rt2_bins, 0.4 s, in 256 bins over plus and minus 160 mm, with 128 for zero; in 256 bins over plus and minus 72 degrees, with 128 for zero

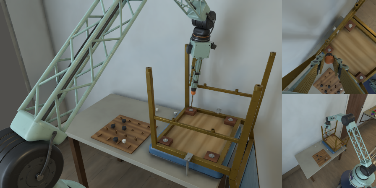R 610 -727 291, 12 4 -99, -96 25 -11, 32. Base. Camera -447 -189 803, 87 -20 -44, -25 -97 -6

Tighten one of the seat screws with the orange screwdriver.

0 125 128 128 120 129 193 255 128 128 128
